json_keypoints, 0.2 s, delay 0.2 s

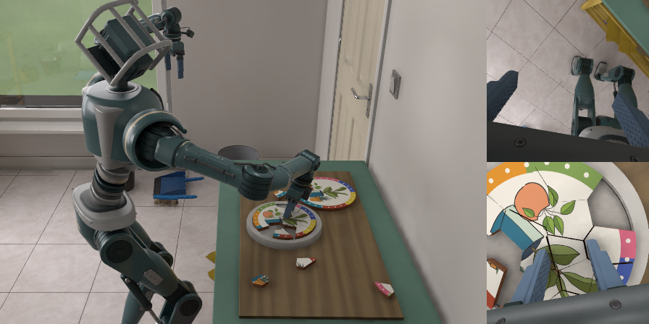R 472 -311 61, -15 20 -97, 80 60 0, 44. L 329 301 399, 0 -1 -100, 0 -100 1, 110. Base. Camera -418 -1526 1033, 45 77 -47, 87 -50 1
{"right": {"points": [490.1, -334.9, 176.9, 446.3, -330.0, 60.8, 497.2, -291.8, 60.7]}, "left": {"points": [328.9, 301.7, 518.7, 329.0, 235.7, 399.3, 329.1, 365.7, 398.2]}, "base": [0.0, 0.0, 0.000]}

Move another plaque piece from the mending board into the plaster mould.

{"right": {"points": [496.1, -316.1, 194.9, 449.6, -322.0, 78.0, 505.6, -269.6, 78.2]}, "left": {"points": [328.7, 301.5, 518.6, 328.8, 235.5, 399.1, 328.9, 365.5, 398.1]}}
